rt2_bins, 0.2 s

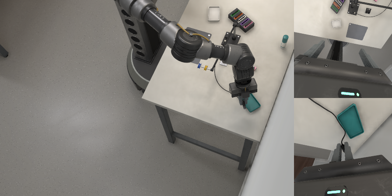R 663 -394 82, 16 -23 -96, 80 60 -1, 11. L 316 -23 397, 0 0 -100, 0 -100 0, 110. Camera 805 -1070 1712, -31 29 -91, 88 44 -16

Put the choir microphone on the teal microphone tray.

0 137 144 120 116 118 138 236 128 128 128 128 128 128 0
